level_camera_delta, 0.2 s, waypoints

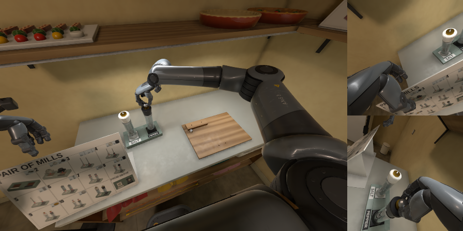R -153 421 480, 1 100 1, -99 0 13, 17, tips 17 30 123, 25 65 125, 6 62 124, -13 40 62. L -448 347 190, 18 94 -30, 50 -35 -79, 59, tips 17 -9 124, 27 -85 125, 6 -85 125, -16 -85 121. Base. Head -16 47. Camera 683, 0 73 68, 100 0 0

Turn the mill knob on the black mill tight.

R500500499500539501485t501510497i499494498m500498499r500500497 L500500500500500500501t500500500i500500500m500500500r500500500 B500500500
